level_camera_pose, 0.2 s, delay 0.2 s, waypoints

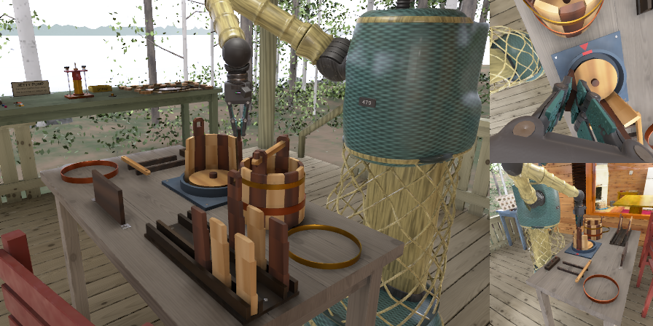R -17 292 1197, 3 100 0, -100 3 -7, 11. Base. Camera 1271, 0 32 95, 100 -1 0
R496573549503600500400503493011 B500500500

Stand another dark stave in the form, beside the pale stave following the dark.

R496577550503600500400503493000
